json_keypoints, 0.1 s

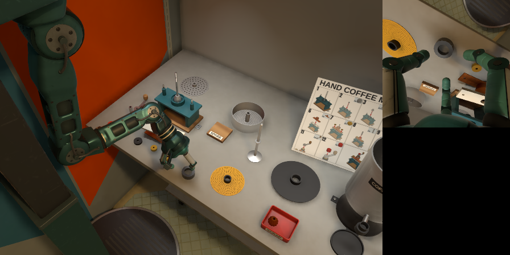R 306 -128 829, 18 -10 -98, 2 99 -10, 70, tips 0 -43 152, 38 22 152, -37 21 152. Base. Camera -157 -611 1774, 48 45 -75, 67 -74 -2
{"arm": {"points": [283.7, -115.4, 946.3, 304.7, -172.3, 833.4, 306.4, -83.0, 824.4], "thumb": [0.0, -43.3, 152.4], "index": [37.8, 21.8, 152.1], "middle": [-36.9, 21.3, 151.8]}, "base": [0.0, 0.0, 0.000]}

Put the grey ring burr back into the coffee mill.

{"arm": {"points": [278.8, -120.9, 914.9, 299.6, -178.9, 802.6, 302.2, -89.5, 792.9], "index": [37.9, 21.9, 152.0], "middle": [-37.0, 21.4, 151.8]}, "base": [-0.1, 0.0, 0.000]}
